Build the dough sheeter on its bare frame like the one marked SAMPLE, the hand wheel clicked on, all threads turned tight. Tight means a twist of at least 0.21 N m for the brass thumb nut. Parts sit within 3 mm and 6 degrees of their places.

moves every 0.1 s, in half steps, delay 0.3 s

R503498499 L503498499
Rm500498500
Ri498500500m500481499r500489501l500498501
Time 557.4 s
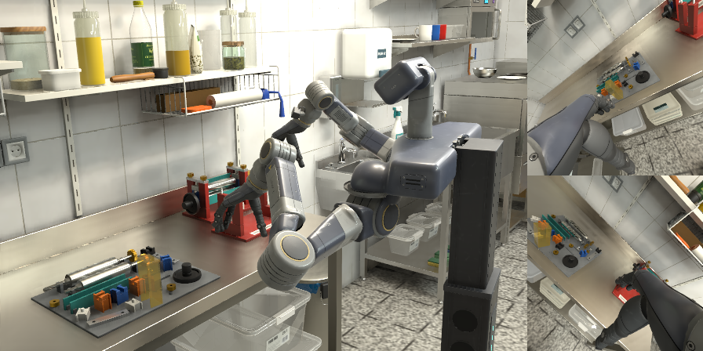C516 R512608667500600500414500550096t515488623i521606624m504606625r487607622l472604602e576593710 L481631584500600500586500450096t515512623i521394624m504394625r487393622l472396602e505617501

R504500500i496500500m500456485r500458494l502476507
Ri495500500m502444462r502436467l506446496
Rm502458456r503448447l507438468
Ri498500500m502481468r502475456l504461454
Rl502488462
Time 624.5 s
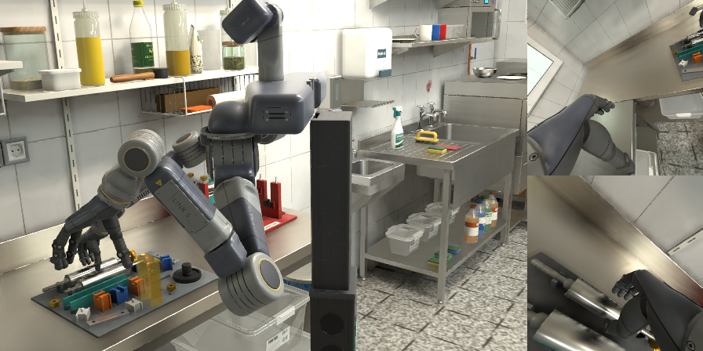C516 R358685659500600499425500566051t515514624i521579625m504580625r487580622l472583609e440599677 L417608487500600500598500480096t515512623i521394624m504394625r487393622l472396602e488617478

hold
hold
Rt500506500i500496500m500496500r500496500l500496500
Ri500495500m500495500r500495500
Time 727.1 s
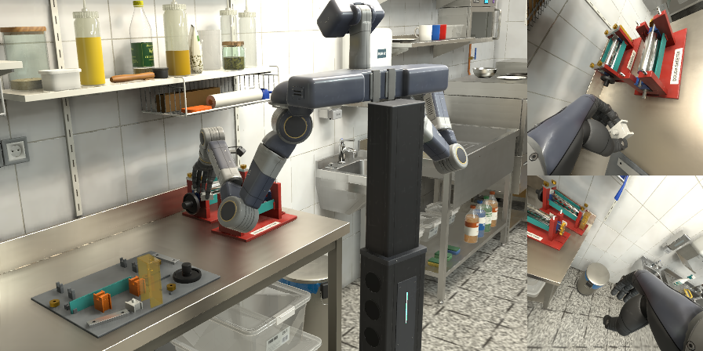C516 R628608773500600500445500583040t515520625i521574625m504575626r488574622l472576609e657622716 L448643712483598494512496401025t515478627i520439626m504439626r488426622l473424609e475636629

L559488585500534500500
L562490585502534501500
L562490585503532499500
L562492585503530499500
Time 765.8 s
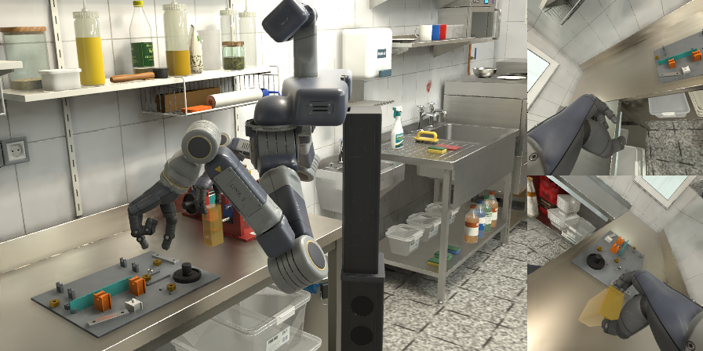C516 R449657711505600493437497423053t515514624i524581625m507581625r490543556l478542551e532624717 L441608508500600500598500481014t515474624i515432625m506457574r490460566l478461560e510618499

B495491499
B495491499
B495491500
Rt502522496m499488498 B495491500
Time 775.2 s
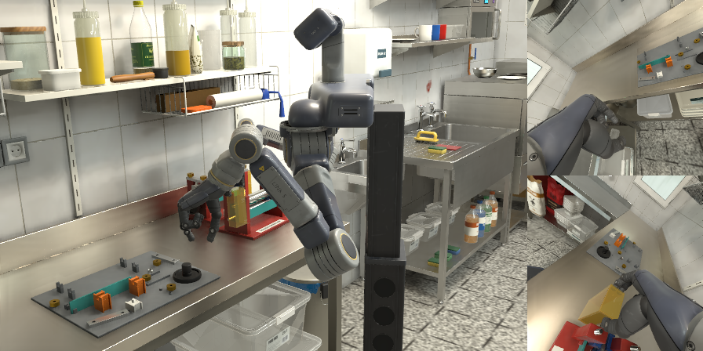C516 R469651734505600494436498423053t516516624i524584625m506583626r490543556l478542551e551624747 L460616533500600500598500480014t515474624i515432625m506457574r490460566l478461560e530625524

hold
hold
hold
hold
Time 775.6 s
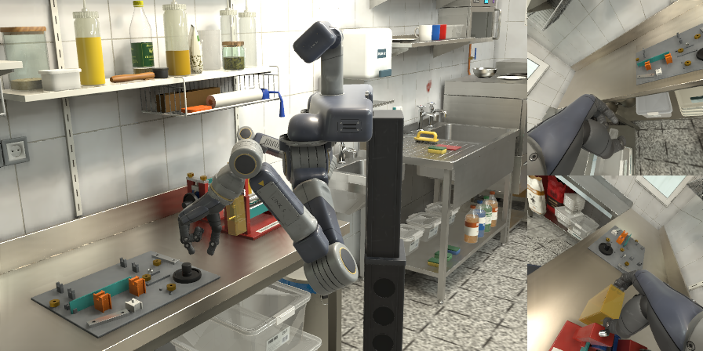C516 R469657734506600494437499423053t514517624i524584625m506584626r490543556l478542551e551632747 L460622533500600500598500480014t515474624i515432625m506457574r490460566l478461560e530632524

R518482506500506500500
R532464512498510499500t506519496i499488499
R557458522497516501500
R581466528497522501500t511518496m499484497
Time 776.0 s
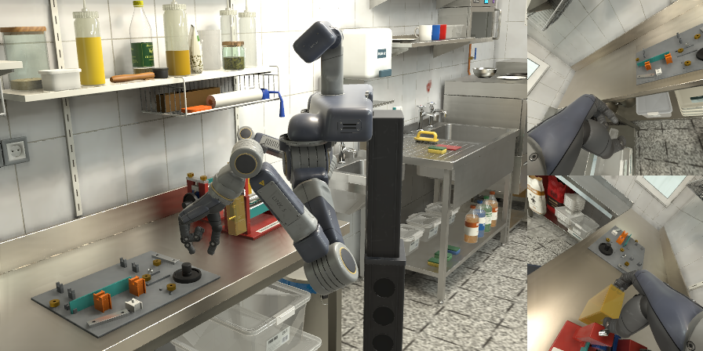C516 R469656734506600494436499423052t513517624i524584625m507585626r490543556l478542551e551632747 L460622533500600500598500480014t515474624i515432625m506457574r490460566l478461560e530632524

R587490534499522497500t506513497i499482499m499480496e568512475 L510496503
R572510535499518497500e555512474
R550520534
Rt500502500
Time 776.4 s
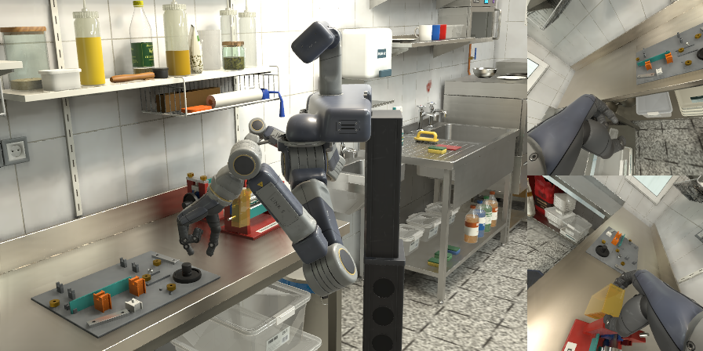C516 R478648736503600491428496430055t516522624i525591625m507594625r490543556l478542551e558632745 L460622532501600500598499480014t515474624i515432625m506457574r490460566l478461560e530632524

hold
hold
hold
hold
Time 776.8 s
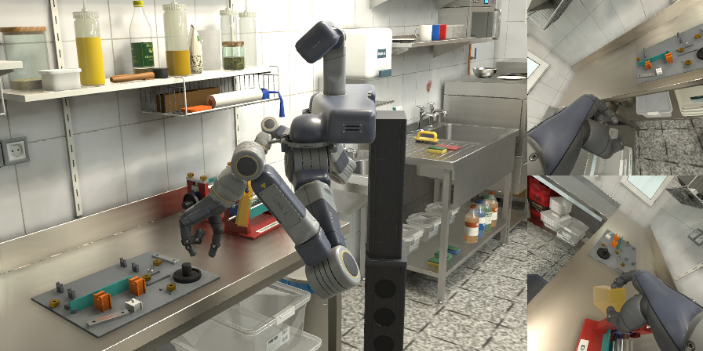C516 R486647735501599488427493432043t517535621i527587625m513598624r490543556l478542551e565634741 L461623531500600501598500480014t515474624i515432625m506457574r490460566l478461560e530632523

R501504510500500500500 L500496512
hold
Rm494476498
Ri498492499
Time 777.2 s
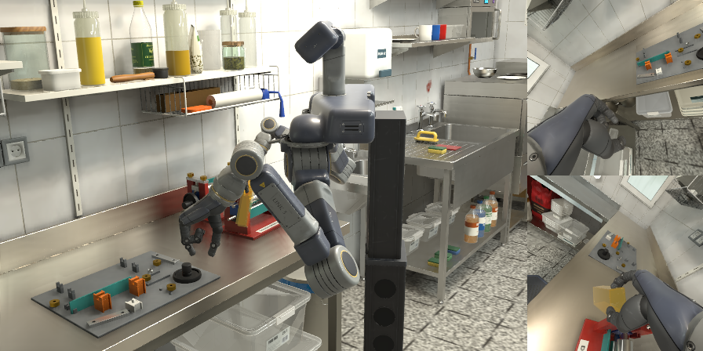C516 R486647735501599487428492431042t517534621i527586625m514597624r490543556l478542551e565634742 L460623532500600500598500480014t515474624i515432625m506457574r490460566l478461560e530632524

hold
R501510522
Lt500502501i500497501m500500502
Lt500512502i500487502m499498516
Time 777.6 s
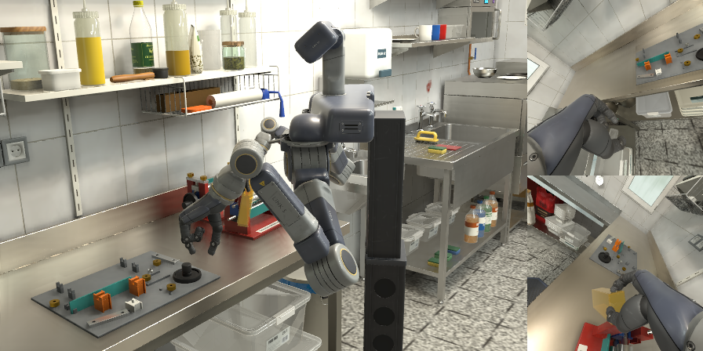C516 R486646734500599485430490429035t517534621i525578625m512591625r490543556l478542551e565635741 L460622533500600500598500480014t515474624i515432625m506457574r490460566l478461560e530632524

Lt500525502i503477502m498480540
Lt500532499i506471499m499457547
Lt500527496i506477497m499446533
Li506485497m502457514
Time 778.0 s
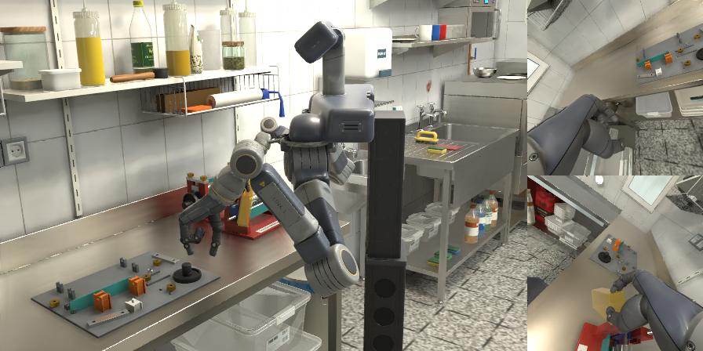C516 R485646733500599486430490430035t517534621i524578625m512590625r490543556l478542551e565635741 L460622533500600500598500480025t515480626i515423627m506457583r490460566l478461560e530632524

Lt500507498m502474501
hold
hold
L474518524494508494500t500490502i500508501m500509500
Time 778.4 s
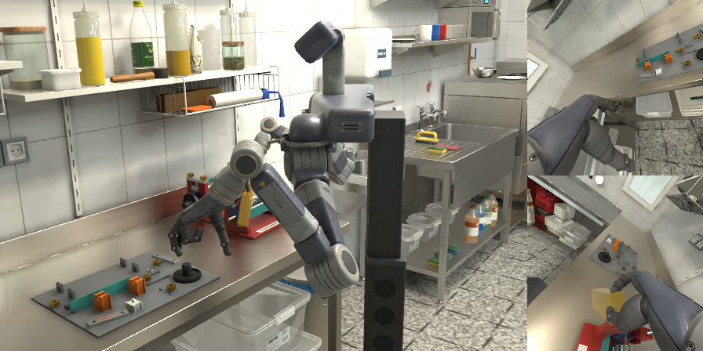C516 R485646733500599486430490430035t517534621i524578625m512590625r490543556l478542551e565635741 L460622532500600500598500480096t515511623i522395625m505401626r490460566l478461560e530632524

L447538543489514487500m500513500
L431550559487518483500t500492501i500507501
L429556567482522483500t500496500i500505500
L432558576480524483500t500497500i500505500m500501500e433488496
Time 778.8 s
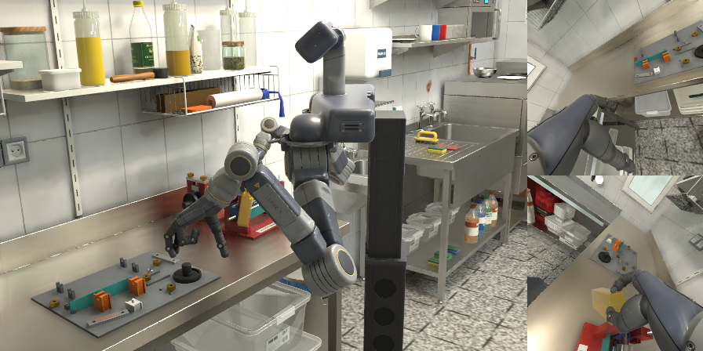C516 R486646733500599486430490430035t517534621i524577625m512590625r490543556l478542551e565635741 L457625535503600498597496476093t515508624i523399625m506399625r490460566l478461560e528632523

L440556583479524485500t500497500i500502500m500502500e431486499
L448554585477526489500t500487501i500505501m500506500r500500498l501500498
L456552588473526491500t500497500i500502500m500502500r500500499l501500500
L462548589474526494500t500502500i501500500m500498501r500500501
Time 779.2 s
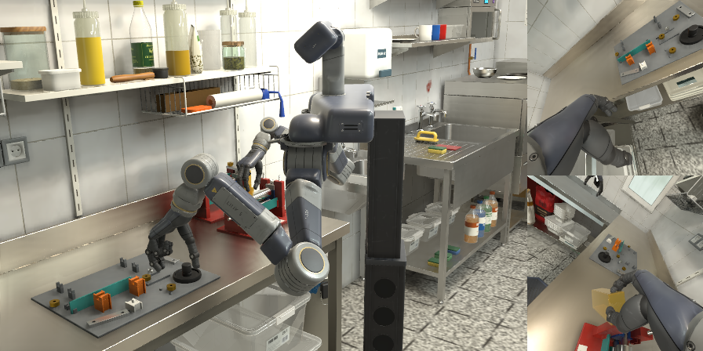C516 R485646733500599486430490430034t517534621i524577625m511590625r490543556l478542551e565635741 L442638548515597483590479462079t515501625i523406625m506407625r490460566l478461560e514630522

L469544589474526497500t500506499i500498499m500496500r500500501l500500501
L477540588473526498500
L482536587474528501500e434486531
L486532587473528503500e436486534
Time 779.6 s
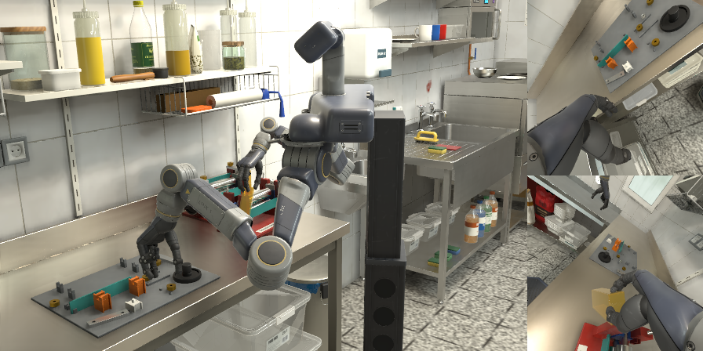C516 R485646733500599486430490430035t517534621i524577625m512590625r490543556l478542551e565635741 L433649565516591462580465451074t515497625i524408626m506408626r490460566l479461559e497628525

L492530586474528506500e439490541
L496528586475528507500e443492546
R503510523 L500526583476528509500e446492549
L505522584478528510500
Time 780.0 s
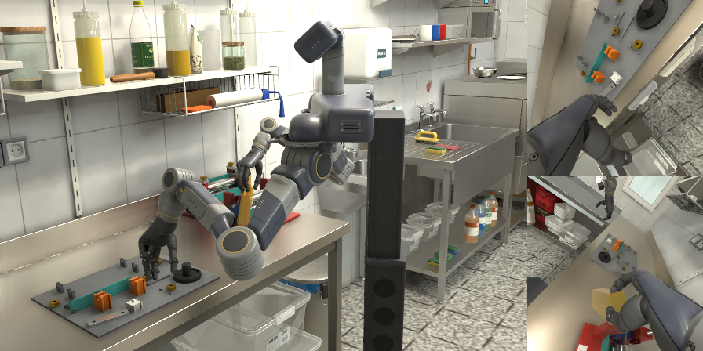C516 R485646733500599486430490430035t517534621i524577625m512590625r490543556l478542551e565635741 L428657582506581441569454444077t515499624i523407625m506407625r490460566l479461560e481625533

L507520583478528510500
L512518583479528513500
L516516581479530516500
L518512580482530515500
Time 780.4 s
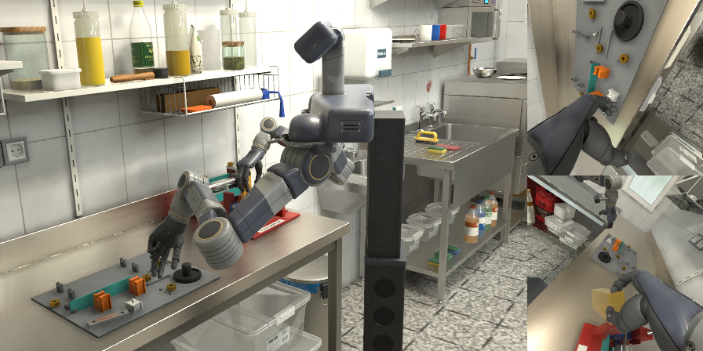C516 R485646733500599486430490430035t517534621i524578625m511590625r490543556l478542551e565635741 L428662599487569429560448439077t515500624i523407625m506407625r490460566l479461560e469623545

L523510580482530515500e468492567
L525510580483530518500e471490569
L528508579484530519500
L534506577485530517500
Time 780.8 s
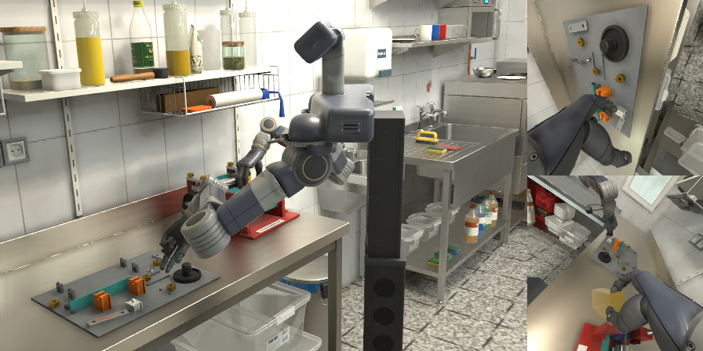C516 R485646733500599486430490430035t517534621i524578625m511590625r490543556l478542551e565635741 L430665615464555425552445434077t515500624i523407625m506407625r490460566l479461560e461623559

L538506578487530518500
L541504577489530519500
L543502574489530519500
L548502572491532520500e501496570
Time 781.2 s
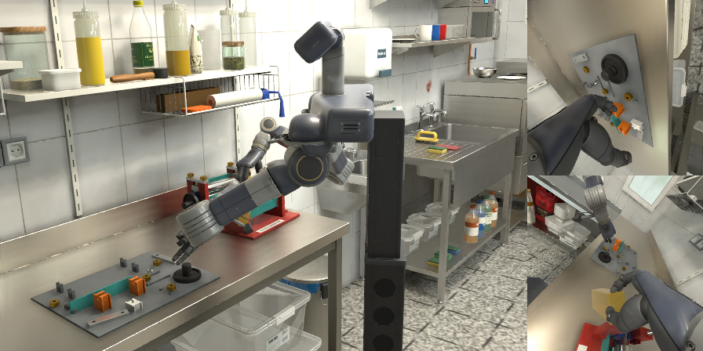C516 R485646733500599486430490429035t517534621i524578625m511590625r490543556l478542551e565635741 L436667631440540430544444430077t515500624i523407625m506407625r490460566l479461560e456622575

L551502571492532521500e504496572
L555500569493530519500e510498571
L559498566495532520500
L562498564495532520500
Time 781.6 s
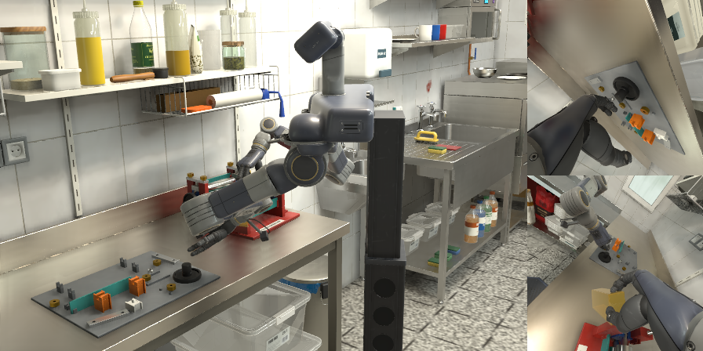C516 R485646733500599486430490429035t517534621i524578625m512590625r490543556l478542551e564635741 L445667647421525445535445425078t515500624i523407625m506407625r490460566l479461560e456622591

L566498562495532520500
L571498557498532520500
L575498555501532519500
L578496552501532519500
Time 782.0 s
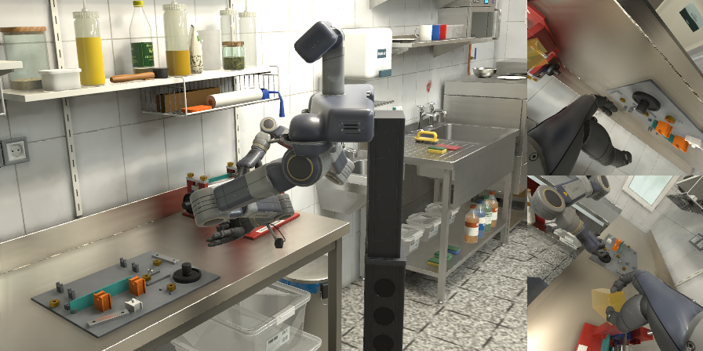C516 R485646733500599486430490429035t517534621i524578625m511590625r490543556l478542551e564635742 L457666661407510464525447419078t515500624i523407625m506407625r490460566l479461560e459622606

L579496551501532519500e538500562
L582500554501532519500e544500563
L581502563502530517500e553504561
L573508577502522513500e557508556
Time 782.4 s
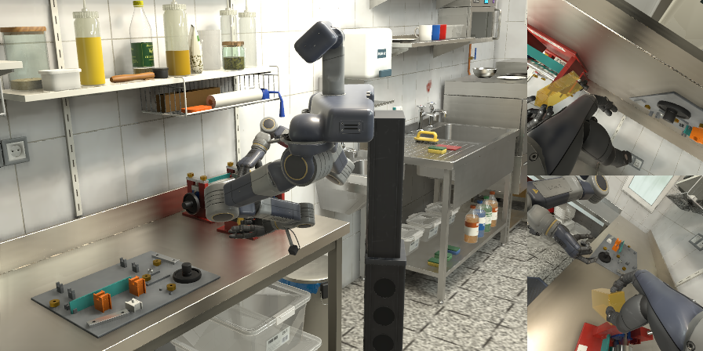C516 R485646733500599486430490429035t517534621i524578625m512590625r490543556l478542551e564635742 L473664672401496488512450414078t515500624i523407625m506407625r490460566l479461560e466623619

L563514590502516508500e564508553
L550520601e567508548
L540524606499504502500e572506544
L534526608e577504543
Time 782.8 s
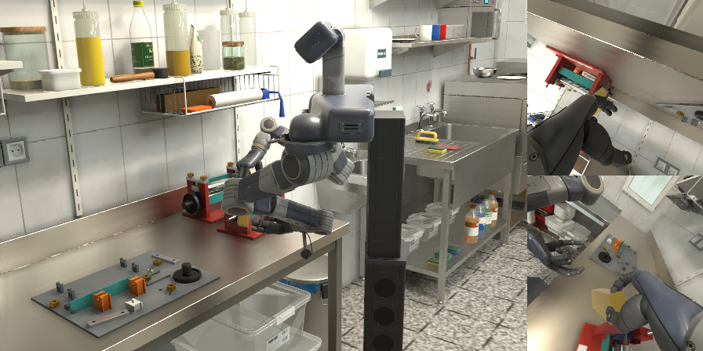C516 R485646733500599486430490429035t517534621i524578625m512590625r490543556l478542551e564635742 L489665687401485507502452412078t515500624i523407625m506407625r490460566l479461560e477624632

L529524605e579502539
L508518597e565498528
L482512582e540494519
L461504551
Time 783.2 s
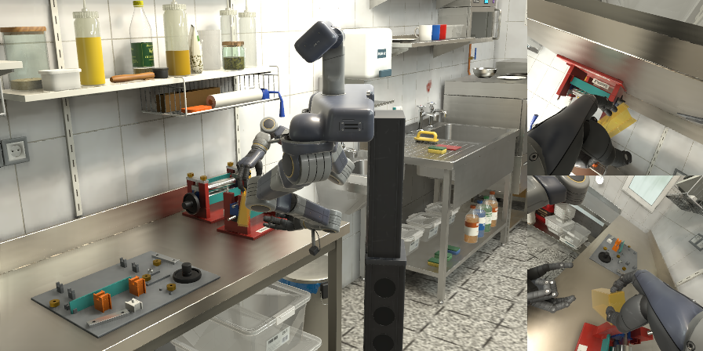C516 R485646733500599486430490429035t517534621i524578625m512590625r490543556l478542551e564635741 L498670708402482509501452412078t515500624i523407625m506407625r490460566l479461560e494626642

L454498524
L467498509
L488500505
hold
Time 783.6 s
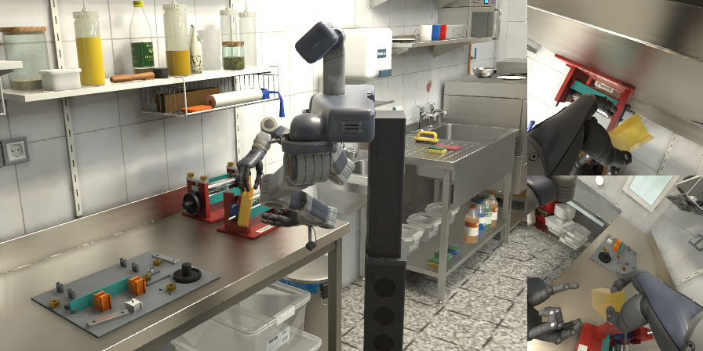C516 R486646734500599485430490429035t517534621i524578625m512590625r490543556l478542551e564635742 L495671722402483509500452412078t515500624i523407625m506407625r490460566l479461560e504625647

hold
hold
hold
L499502506
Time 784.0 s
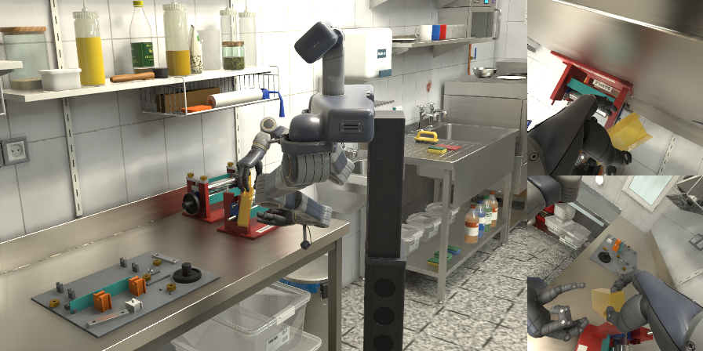C516 R485646733500599486430490429035t517534621i524578625m512590625r490543556l478542551e564635742 L492671722402483510500452412078t515500624i523407625m506407625r490460566l479461560e501624646

L498504508
L499504509
hold
hold
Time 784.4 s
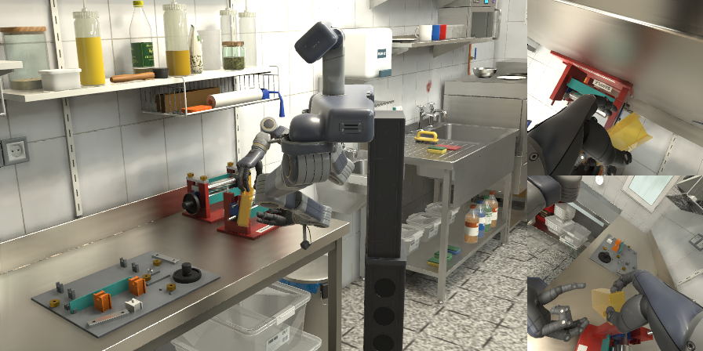C516 R485646733500599486430490429035t517534621i524578625m512590625r490543556l478542551e564635742 L492671722402483510500452412078t515500624i523407625m506407625r490460566l479461560e501624646

hold
L488500505501500498500t500498500i500502500m500501500
L476498505t500492501i500505501m500504500r500500499l500500499
L469496505t500496500i500503500m500502500r499500500l501500500
L469496505498500499500t500499500i500501500r500500501
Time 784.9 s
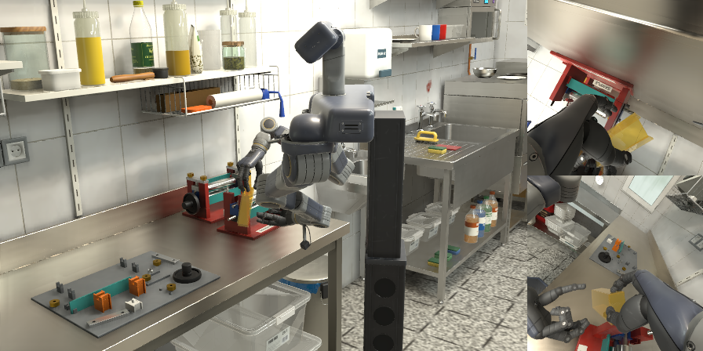C516 R485646733500599486430490429035t517534621i524578625m512590625r490543556l478542551e564635742 L492671723402483510500452412078t515500624i523407625m506407625r490460566l479461560e501625646

L468496507t500503500r500500501
L470496508
L473496507
L477498508
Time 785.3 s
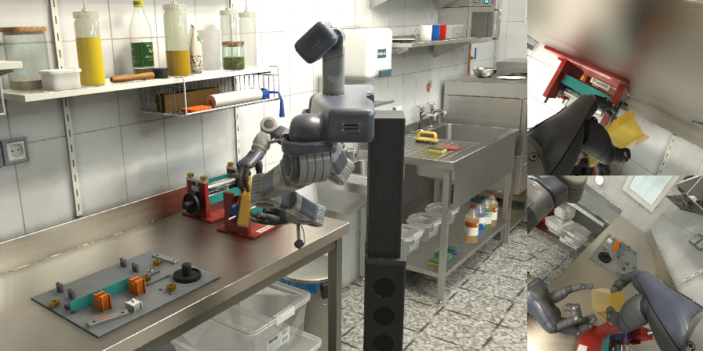C516 R485646733500599486430490429035t517534621i524578625m512590625r490543556l478542551e564635742 L486670723402484509499453412070t515495625i523410625m506409625r490460566l479461560e496624645

L487500506
hold
hold
hold
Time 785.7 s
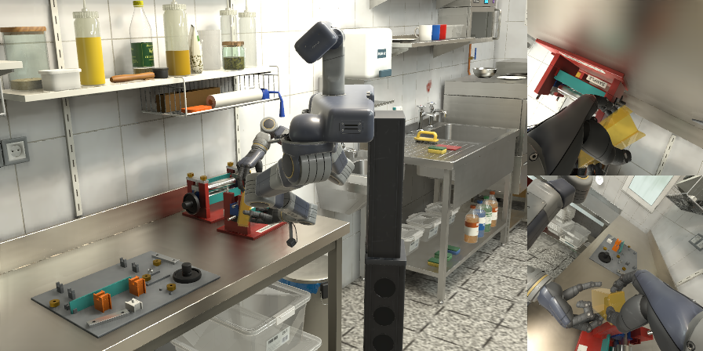C516 R485646733500599486430490429035t517534621i524578625m512590625r490543556l478542551e564635742 L480669724402485509499452412073t515498625i523410625m506409625r490460566l479461560e493623644

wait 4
Lt500497499i500506500m500505500
hold
Lt500496500m500505500
Lt500494500i500505500m500505500
Lt500494500i500505500m500505500
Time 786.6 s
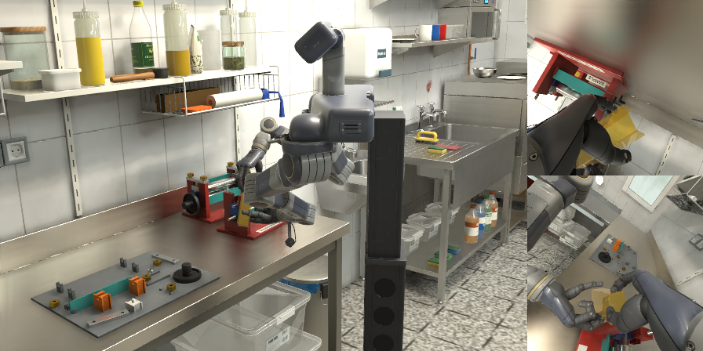C516 R485646733500599486430490429035t517534621i524578625m512590625r490543556l478542551e564635742 L479669724402484509499452412071t515497625i523411625m506410625r490460566l479461560e492623643

Li500505500m500505500
Lt500495500i501500500m500505500
L502502504t500495500i500499500m500499500
Li500502500m500502500r500500499
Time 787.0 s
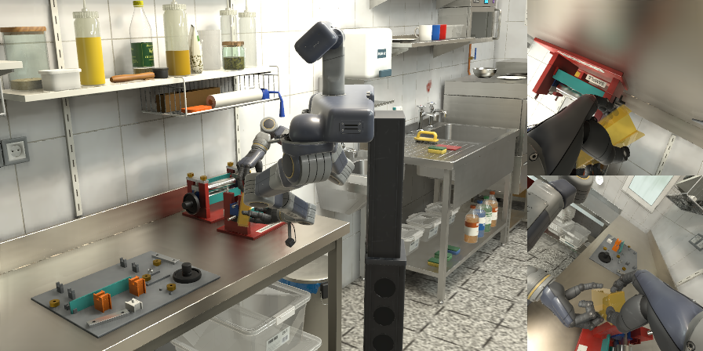C516 R485646733500599486430490429035t517534621i524578625m512590625r490543556l478542551e564635742 L479669724402485509499452412058t515491624i523417625m506417625r490460566l479461560e492623643

Lt501488499i499508500m500506499r500500497l500500498
Lt501481498i499512499m500511498l500500497
Lt501479497i499512499m500512498r500500497
Lt502478496i499513498m500512497r500500497l501500497
Lr500500497
Lr500500497l501499498
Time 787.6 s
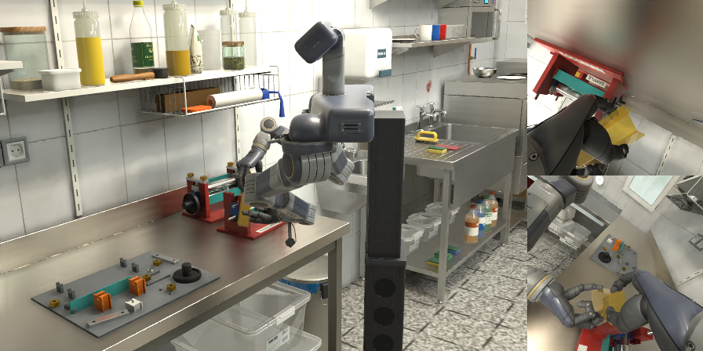C516 R485646734500599486430490429035t517534621i524578625m512590625r490543556l478542551e564635742 L479669724402484509499452412053t515487624i523419626m506418625r490460564l479461558e492623643

Lr500500497l500500498
hold
R501502505500500500500 Lm499511498r500499497l500500498
hold
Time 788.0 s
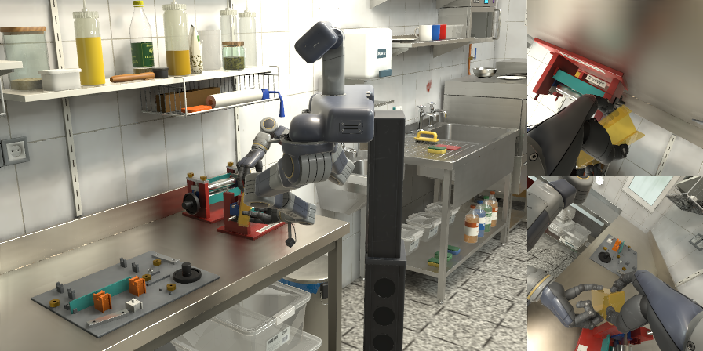C516 R485646734500599486430490429035t517534621i524578625m512590625r490543556l478542551e564635742 L479669724402484509499452412052t515487624i523419625m507419625r490460561l479461555e492623643

Rt500502499i499495499m496482497
Rt499503499i499497500 Lt502477497i499511499r500499499l500499499
Rm497484498
R502500501500500500500
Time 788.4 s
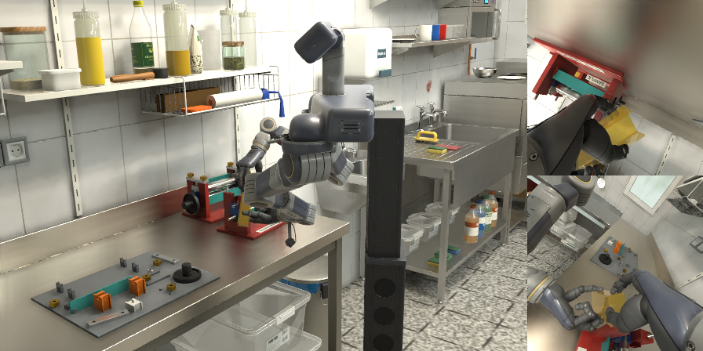C516 R485646733500599484432488428033t517533622i524574625m510587626r490543556l478542551e564635741 L479669724402484509499452412052t515488624i523420625m506420625r490459558l479460553e492623644

R502500501 Lt502476496r499499499l500499499
Rt500510498i500492499m497480497
Rt499511497
R503498499500500500500
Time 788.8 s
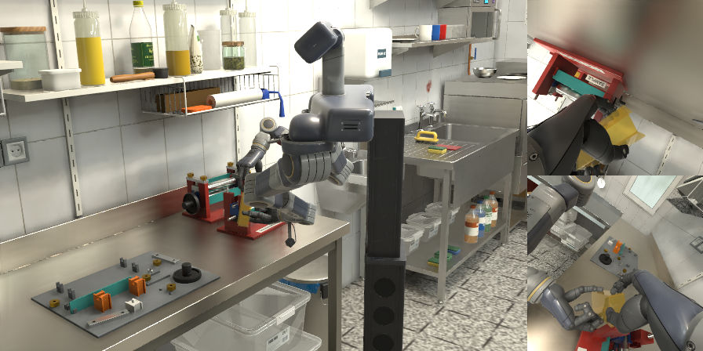C516 R485646732500599484432488428033t517532622i523574625m509586626r490543556l478542551e564635742 L479669724402484509499452412052t515488624i523420625m506420625r490459557l478459552e492623644

R503500499i500496499m498481496
Rt499513496i500496499m499481496
Rm499481496 Lt500476496m500509498r500499500
Rt499511496m499483496
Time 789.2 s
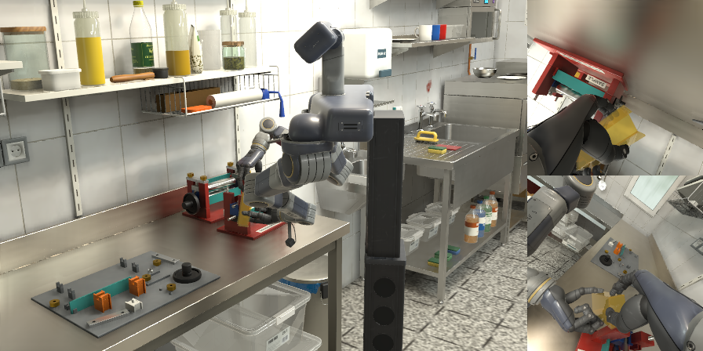C516 R485646732500599483433488427028t517533622i523569625m508582626r490543556l478542551e563635742 L479669724402485509499452412052t516488624i523420625m506420625r490458556l478459551e492623644

Rt499505499i500499500m499493499
Rt500499500i500501500m499501500
R501502503t500498500i500502500m499503500
Rt500496500i500503500m499504500
Rt500495500i500504500m500504500 Lt499476496
Rt499483502i500511501m499508500r500499502l500499501
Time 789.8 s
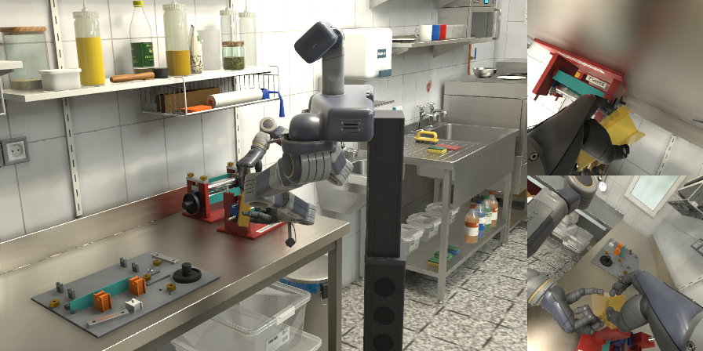C516 R485646732500599483433488427027t517534622i524569625m509583627r490543556l478542551e563636742 L479670724402485509499452412052t516488624i523420625m506421625r490457556l478459551e492623643

Rt499474502i499522500m498517498r500498506l501498505
Rt499468502i499528500m497525497r500498504l500499503
Rt499475501i499518500m499515499r500497504l501498505
Rt500484500i500508500m500505500r500498504l501499504 Lt498476496i500511499
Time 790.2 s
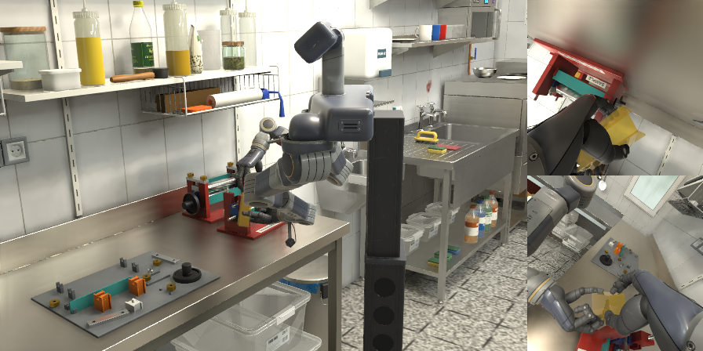C516 R485646732500599484433488427046t516523623i524578625m508590627r490543557l478541552e564636742 L479670725402485509499452412052t516488624i523420625m506421625r490457556l478459551e492623643

Rt500493499i500502500m500495501l501499504
Rm500494500
Rr500500502
Rm500498500l500500501
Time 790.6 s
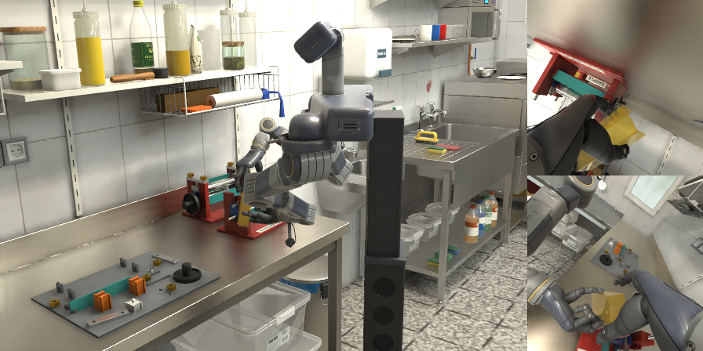C516 R485646732500599484432488427096t515493625i523601625m507608625r490539563l479539558e564636742 L479670725402485509499452412052t516488624i523420625m506421625r490457556l478459551e492623643

Rr500501501
Rr500501501
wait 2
Lt497476496
R500498496 L501498498
R499498495
hold
